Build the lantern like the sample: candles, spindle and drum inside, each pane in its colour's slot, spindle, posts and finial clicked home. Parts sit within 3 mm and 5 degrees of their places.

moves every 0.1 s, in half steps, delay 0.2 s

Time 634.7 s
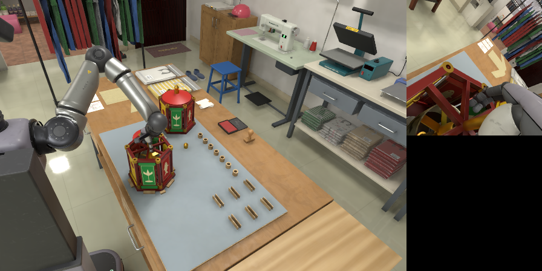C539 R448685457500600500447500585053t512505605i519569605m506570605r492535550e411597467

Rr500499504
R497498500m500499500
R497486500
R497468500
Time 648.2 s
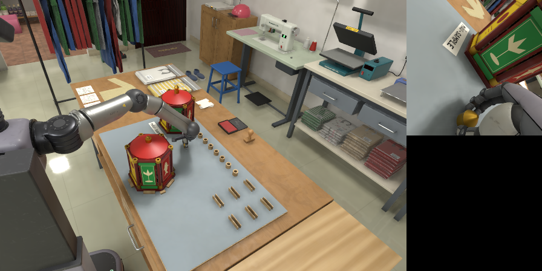C539 R485726506500600500479500598020t513524605i520556605m505556605r492534555e438636466

Rt500501499i500500501m501500500
Rt500508498i500498500m500497499r500500499
Rt502515495i499495498m499493497r500500497
R497496500t501514496m499493498
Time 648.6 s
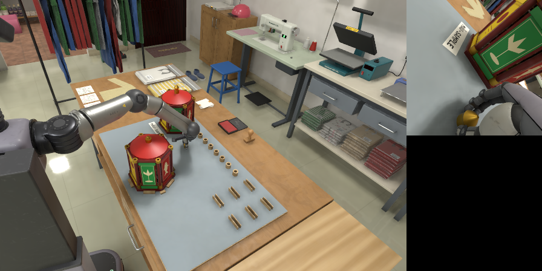C539 R486726506500600500479500598019t513524605i520554606m506555605r492534555e438637466

R497490500t501513496i499494498
R497478500r500500498
R497458500t501513496m500492497r500500498
R496434498r500500498e493450504
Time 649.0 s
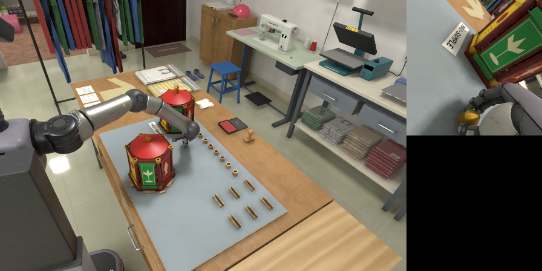C539 R486726506500600500479500598015t513526604i520553605m505555605r492534553e438636466

R492402491i499494498r500500498e479422506
R485374481t501514496r500500498
R473356465t501515496i499493498r500500498
R464348449t501517495m500491497r500501498
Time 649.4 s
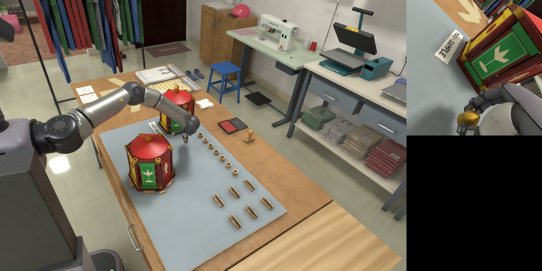C539 R485715506500600500479500598015t513526604i520553605m505554605r492534550e436629467

R451354430t501517494i499492497m499491496
R442360417
R433374404m499490496r500501499
R426382397
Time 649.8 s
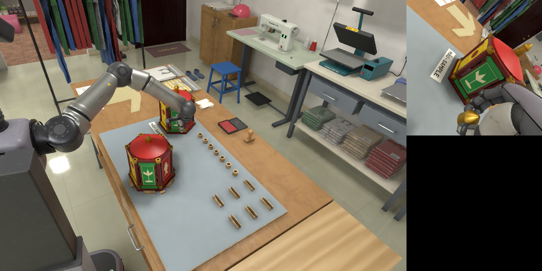C539 R479692498501600501479500598015t513527604i520553605m505554605r492535548e426611468

R420394391
R415402385
R411412381
R409422379
